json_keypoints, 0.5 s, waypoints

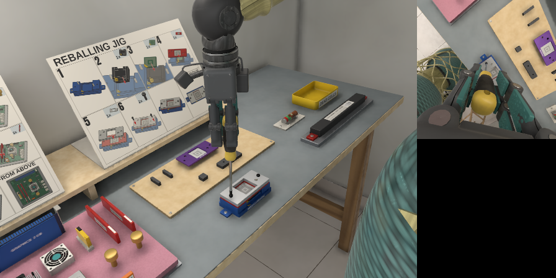R 509 14 207, 0 1 -100, 71 -70 -1, 31. Camera 32 380 570, 70 -48 -53, -60 -79 -9
{"arm": {"points": [508.7, 12.8, 327.4, 491.1, 32.4, 207.6, 527.4, -3.4, 207.2]}}

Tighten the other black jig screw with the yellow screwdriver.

{"arm": {"points": [509.1, 12.3, 327.0, 512.9, 34.9, 207.3, 504.2, -7.0, 206.7]}}
